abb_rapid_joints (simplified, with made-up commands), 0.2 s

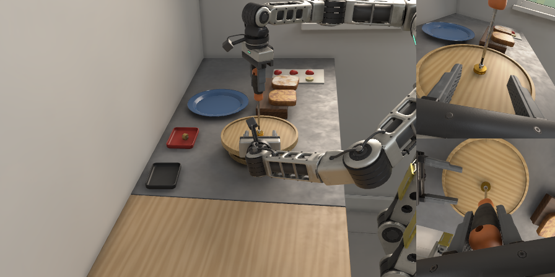R joints 95 -6 -80 47 87 -100 -163, 531 39 1085, 0 0 -100, 59 -81 0, 33. L joints 52 45 -71 73 -24 54 -103, 514 112 958, 15 -97 -18, -99 -15 0, 69. Torso joints 462. Base. Camera 295 1351 1686, 25 -83 -50, -96 -25 -7
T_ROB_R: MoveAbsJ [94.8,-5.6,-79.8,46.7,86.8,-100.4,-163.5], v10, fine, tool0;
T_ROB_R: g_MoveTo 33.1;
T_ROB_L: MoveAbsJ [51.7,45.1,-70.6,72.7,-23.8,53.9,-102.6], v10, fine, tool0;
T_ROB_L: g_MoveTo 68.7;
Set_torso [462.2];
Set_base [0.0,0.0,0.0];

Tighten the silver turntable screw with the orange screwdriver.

T_ROB_R: MoveAbsJ [94.0,-5.8,-79.5,46.7,86.0,-100.2,-151.5], v30, fine, tool0;
T_ROB_R: g_MoveTo 0.0;
T_ROB_L: MoveAbsJ [51.6,45.0,-70.6,72.6,-23.8,53.9,-102.7], v10, fine, tool0;
